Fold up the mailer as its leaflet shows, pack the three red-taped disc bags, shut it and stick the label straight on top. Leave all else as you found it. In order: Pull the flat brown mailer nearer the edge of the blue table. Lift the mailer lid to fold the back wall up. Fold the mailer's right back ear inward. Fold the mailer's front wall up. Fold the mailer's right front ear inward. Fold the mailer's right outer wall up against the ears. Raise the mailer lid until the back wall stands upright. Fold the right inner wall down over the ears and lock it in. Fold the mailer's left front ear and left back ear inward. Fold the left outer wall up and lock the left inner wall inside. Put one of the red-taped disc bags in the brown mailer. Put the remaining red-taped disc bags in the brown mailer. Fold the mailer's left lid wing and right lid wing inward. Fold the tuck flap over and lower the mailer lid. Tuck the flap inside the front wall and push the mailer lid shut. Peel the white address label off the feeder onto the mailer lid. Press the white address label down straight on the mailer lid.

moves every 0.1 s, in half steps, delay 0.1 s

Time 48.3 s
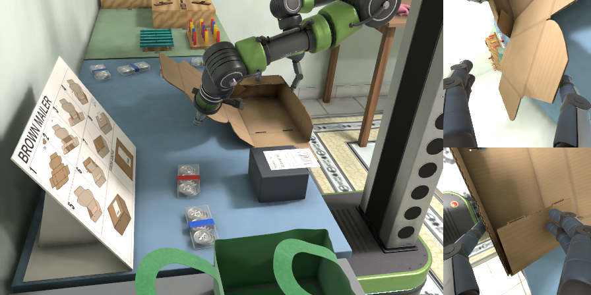C533 R544636553461586466408462509094t500444645i512555647m488554647e625567615 L492620500494541591465584459126t500575646i512426647m488426646e580555482

L550434516
Rm500497500 L558434514t500499500
Rt500499500m500497500 L563436510
L567442512
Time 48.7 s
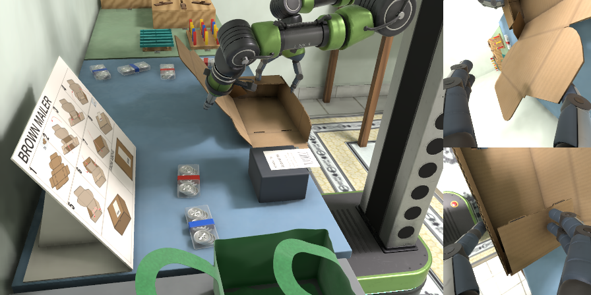C533 R544636554462586466408462509094t500444645i512555647m488555647e625567615 L501608503493542591465584459126t500575645i512426647m488426646e594562487

L572448513
Rm500497501 L575456514
L578462514
L573470515
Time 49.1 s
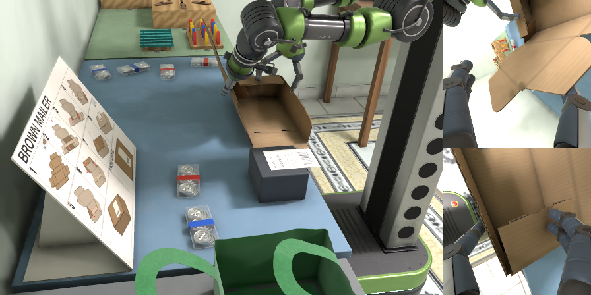C533 R544636554462586466408462509095t500443645i512555647m488555647e625567615 L513600505493542591465584459126t500575645i512426647m488426646e605566491

L562480513
L553488510
L547492509
L544494508
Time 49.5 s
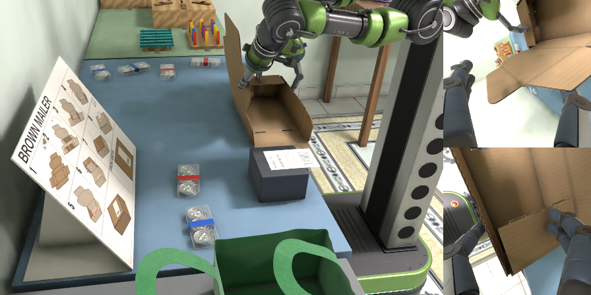C533 R544636554462586466408462509095t500443645i512555647m488555647e625567615 L522597507493541591465584459126t500575645i512426647m488426646e614568494

Rm500498500 L544496508
R500504500499498496500t500501500 L537496508
R498508497499496488500
R495508496498494487500 L511500502
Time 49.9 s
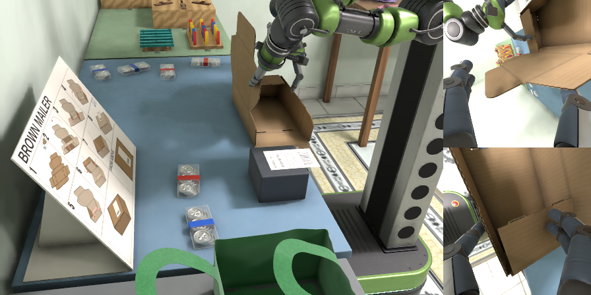C533 R544636553464587466407464508095t500443645i512555647m488554647e624567614 L529596508493541591465584459126t500575645i512426647m488426646e620568496

Rm500499500
R498504497498498494500
hold
hold
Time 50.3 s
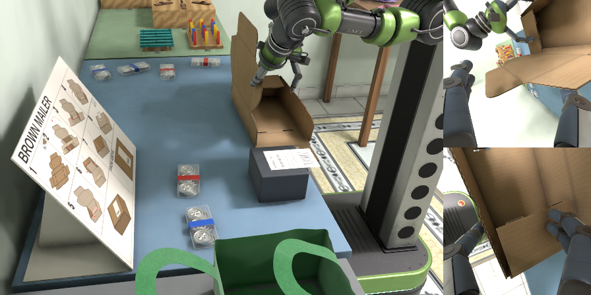C533 R544637553468588464405469506095t500443645i512555647m488555646e621568612 L529596508494541591465584459126t500575645i512426647m488426646e620568496

Rm500500501 Lt500499501
R506502501i500497499m500495500 L500502500
R522502507503496501500i500496500 L487502492500498500500
R538502513505490504500i500495500m500495500 L473502482
R537504516509484506500i500495500m500494500 L463502474502498499500
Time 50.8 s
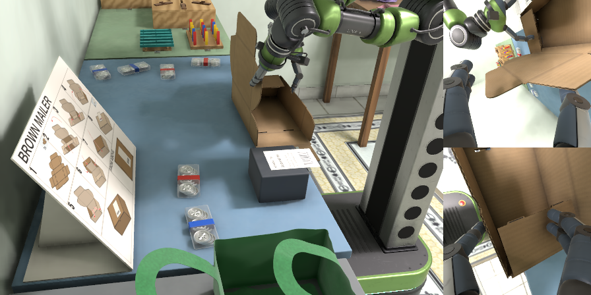C533 R546636554469588465405468504092t500444645i512552647m488553646e623568614 L527597507493541591465585459126t500574646i512426647m488426646e618568495

R523504516513478508500i500495500m500494500 L463502464502498499500
R509504513516474509500 L480504443t500501499
R503506512516474509500t500508501i500495501m500494501 L503506423496496501500
R502506513517474508500t500523499i500485499m500484500 L524526425473490496500
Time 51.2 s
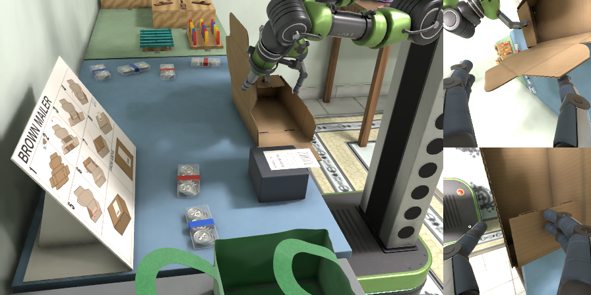C533 R549637556469589468408463488087t500445646i512547647m488551646e625567615 L522597499492541591466585459126t500575646i512426647m488426646e612567491

R505506514517474508500t500536496i500475497m500474498 L541552447449482489500
R505506514518472509500t500535493i500475496m500470496 L550580480431474484500
R506508515516472509500t500488500i500512500m500505500 L554600504424470482500
R503506515516472509500t500475502i500520502m500516501 L555612520422468481500
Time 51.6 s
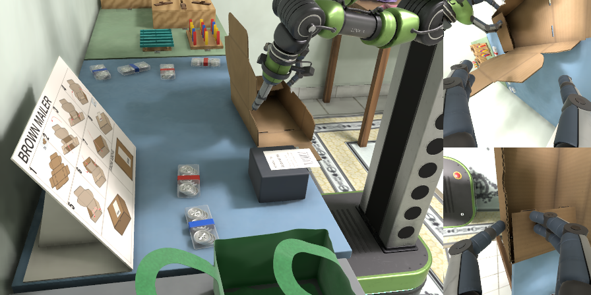C533 R549637558469590471412461473033t500477642i512524644m488530645e624567615 L528606492487564575477572435126t500575645i512426647m488426646e618568494

R502506513517472508500t500468502m500523502 L553620527422468481500
R501506512517472508500t500488500m500516500 L548624528422468478500
R500506510517472508500t500499500m500510500 L543626527422466478500
R501504512517474508500m500503500 L535628527424464477500
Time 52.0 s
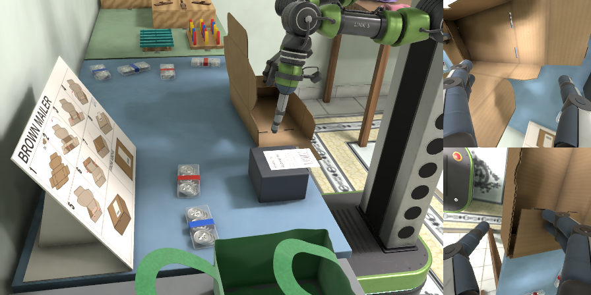C533 R549638560469592475420460455084t500448645i512546647m488553647e623567616 L537627496486592537499538407126t500575645i512426647m488426646e631568499

R501504512519474506500t500503500m500495500 L529624524429466478500
R501502512519472506500t500502500m500493500 L519602516450476484500
R498502511519470506500m500493500 L510576508
R492500513522460507500 L504552502
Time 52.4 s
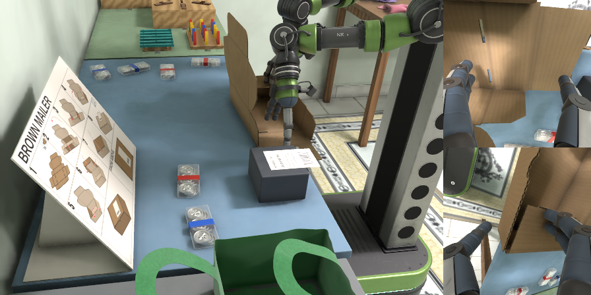C533 R549638563469593480432463437080t500451645i512549646m488549647e622567616 L541648498495600499518500402126t500575645i512426647m488426646e623568499

R485498513527448508500i500498500 L503538501
R477496513531440510500i500497500
R472494512534436511500 L503514501i500501500
R468494510535434508500 L503512501
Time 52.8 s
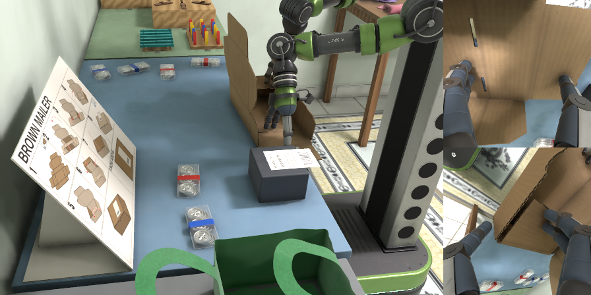C533 R546638565470594484453471417079t500452645i512548646m488547647e620568615 L541652498495600499519500402126t500575645i512425646m488426646e621568499

R467492508533434506500i500497500
R466492504529442504500i500496500 Li500502501
R468496503524452503500 Lt500499501
R467498498520458501500 Li500503501m500501501
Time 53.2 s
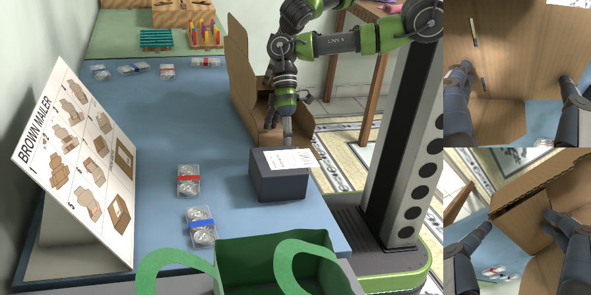C533 R540636566471595491491488401078t500452645i512547646m488547647e617568612 L541652498495600499519500402126t500576645i512425646m488426646e621568499

R469498497517462500500i500497501
R468498495516462499500
R471500496516464499500 Li500503502
R478500496512474499500 Lt500498501
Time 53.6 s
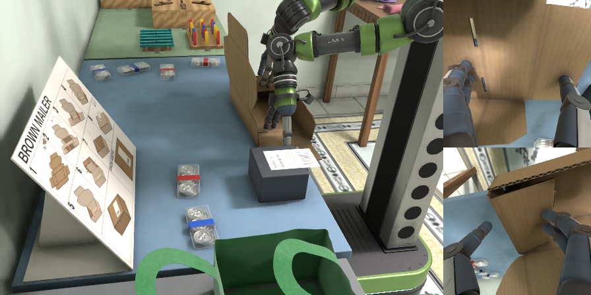C533 R535635566474596494513497401078t500452645i512547647m488547647e614568610 L541652498495600499519500402126t500576645i512425646m488426647e621568499

Li500504502
hold
Ri500498500 Lt500498500
hold
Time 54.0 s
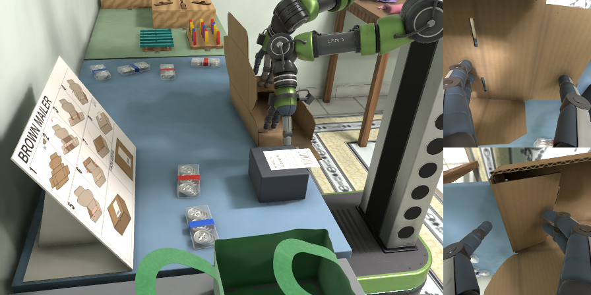C533 R533635565475597495519500402078t500452645i512547647m488547647e614568609 L541652498495600499519500402126t500576646i512425646m488426647e621568499

hold
R493516500502498499500t500505500i500495500m500495500 Li500505502
R486526497502494496500
R488532496t500505500m500495500
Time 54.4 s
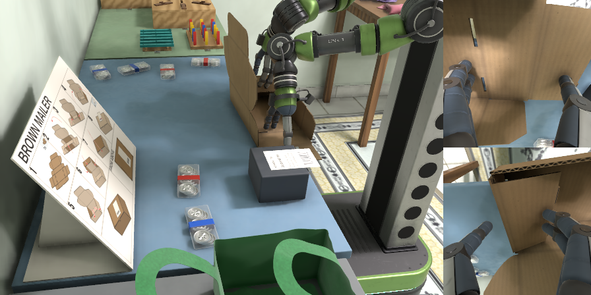C533 R532637565476597495521500402073t500455645i512545647m488544647e613568608 L541652498495600499519500402126t500576645i512425646m488426647e621568499

R492528496t500505500i500495500m500495500
R499524496500498500500t500505500i500495500m500495500 Li500506502
R502518496t500505500i500495500m500495500 Lt500497501
R504512495t500505500i500501500m500495500 Lt500497502m500502500
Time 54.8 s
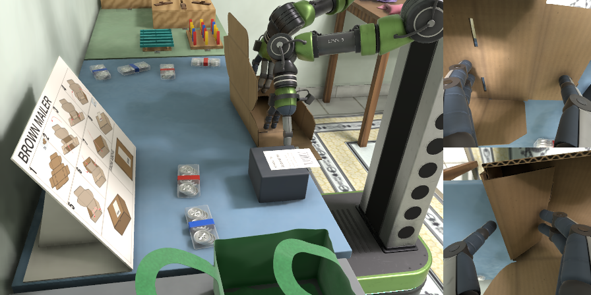C533 R531641564477597494522500403062t500460645i512541647m488539647e611568607 L541652498495600499519500402126t500576645i512425646m488426647e621568499

R501510494t500505500m500495500
R501518497t500505500i500502500m500495500 Li500507503
R499528503t500505500m500495500
R500534507t500505500m500499500
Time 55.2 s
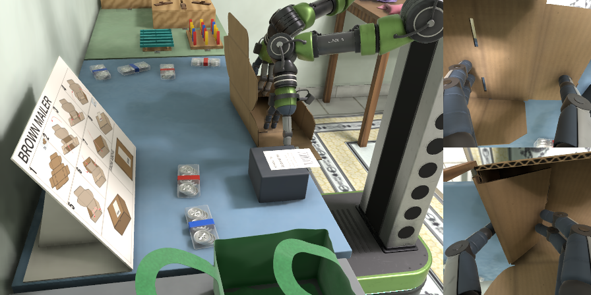C533 R531643564476597494522500403055t500466645i512542646m488534647e611568606 L541652498495600499519500402126t500576646i512425646m488426646e621568499

R500532510t500505500m500501500
R498526508t500505500
R499520506t500505500
R499516506t500505500 Li500508503m500501501
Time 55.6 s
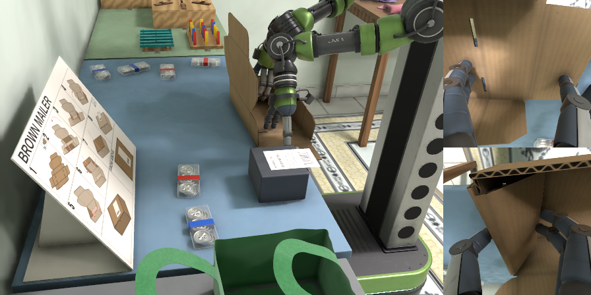C533 R531647565476597494522500403050t500472645i512542646m488536646e610568606 L541652498495600499519500402126t500576646i512425646m488426646e621568499

R499514506t500505500
R498510508t500501500 Lt500496501
R498508508t500504499i500495500m500495500
R500508510
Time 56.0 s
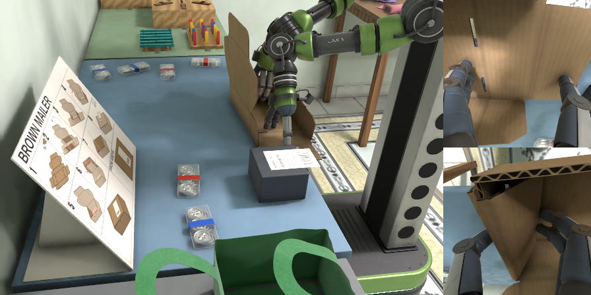C533 R531649566476597494522500403047t500475645i512542646m488536646e610568606 L541652498495600499519500402126t500575645i512425646m488426647e621568499

R500508507t500505499i500495500m500494500
R500506507t500504499i500496500m500494500 Li500509503
R500504507i500496499m500494499
Rt500503499m500494499
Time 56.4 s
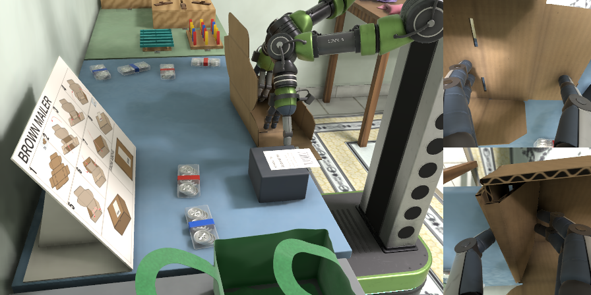C533 R531650567476597494522500403037t500480644i512537646m488533647e610568606 L541652498495600499519500402126t500575645i512425646m488426647e621568499

Ri500497500m500494499 Li500509504
Rt500502500 Lt500496502i500510504
Ri500498500 L500502500500500500500
Rt500502500i500497500m500494499
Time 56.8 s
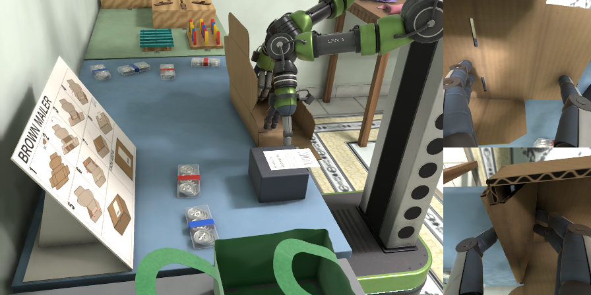C533 R530650568476597495522500403034t500482644i512535646m488531646e611568606 L541652498495600500519501402126t500575645i512426647m488426647e621568499

Rt500503500i500496500m500493499
Rt500504499i500496500m500493499
Rt500505499i500495500m500492499 L503504501m500499500
Rt500506498i500495499m500492498
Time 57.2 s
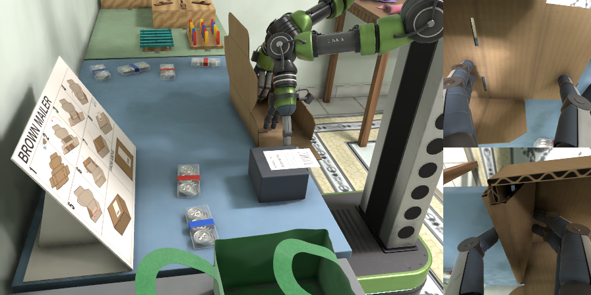C533 R530650568476597495522500403029t500484644i512531646m488528646e611568607 L541651498495600500519500402126t500574646i512427647m488426647e621568499

Rt500507498i500495499m500491499 Li500507502
R502502503t500508498i500495499m500492499 Lt500498501
Rt500509497i500495499m500492499 Lm500501500
R501502502t500510497i500494499m500491498 Li500506502
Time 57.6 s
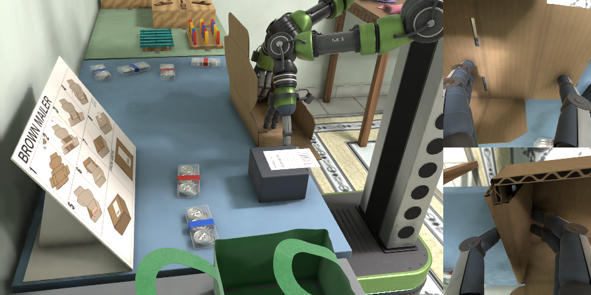C533 R530650568476597495522500403024t500486644i512529646m488526646e611568607 L541651498495600499519500402126t500574646i512428647m488426647e621568499

R502502499t500510496i500492498m500489497
Rt500511496m500488497 Li500505502
Rt500512495i500491498m500487497
Lt500499501
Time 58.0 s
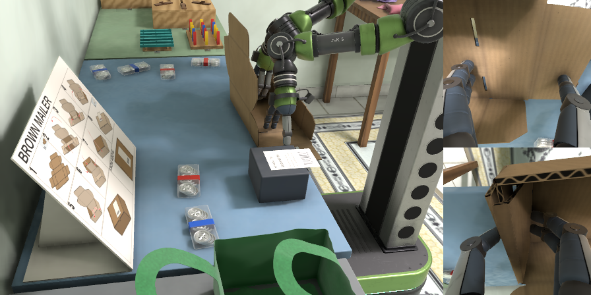C533 R530650568476597495522500403022t500487644i512527645m488525646e611568607 L541651498495600499519500402126t500574646i512428647m488426647e621568499

Rt500513494i500491498 Li500504501
Rt500514494i500491498m500487497 Lt500499500
Rt500515493i500490498m500486496
Rt500516493i500490498m500486496
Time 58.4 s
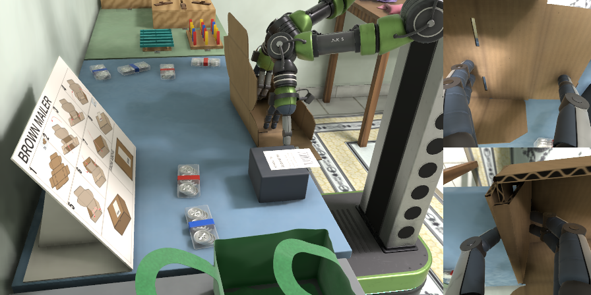C533 R530650568476597495522500403020t500487643i512526645m488524646e611568607 L541651498495600499519500402126t500575646i512428647m488426647e621568499

Rt500517493i500490498m500485496 Li500503501
R502500499t500518492i500490498
Ri500489497m500484495 Li500502501
Rt500518491i500489497m500484495 Li500501501
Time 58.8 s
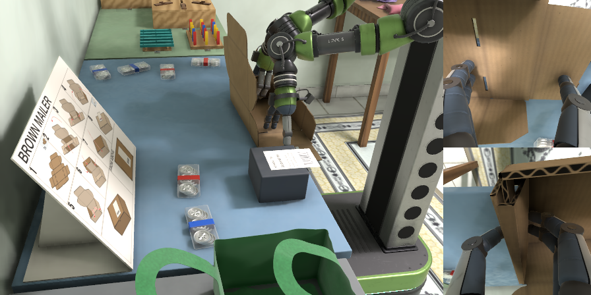C533 R530650568476597495522500403015t500490643i512523645m488522646e611568607 L541651498495600500519501402126t500575646i512428647m488426647e621568499

Rt500519491i500489497m500484495
Rt500520490i500489497m500484495
Rt500520490i500489497m500484495 Lt500499500i500499500
Rt500520489i500489496m500484494
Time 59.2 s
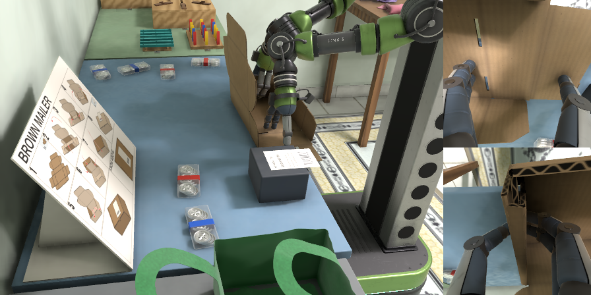C533 R530650569476597495522500403005t500494642i512517644m488516645e611568607 L541651498495600500519501402126t500574646i512430648m488426647e622568499

Rt500520489i500490496m500484494 Li500497499
Ri500488496m500484494 Li500496499
Rt500520489m500483494 Lt500500501i500496498
Ri500487495m500483493 Li500495498
R502500496t500521488m500482493 L501504502i500496498
R506500498500504500500t500521487i500486494m500481492 L498504501498504501500i500496498
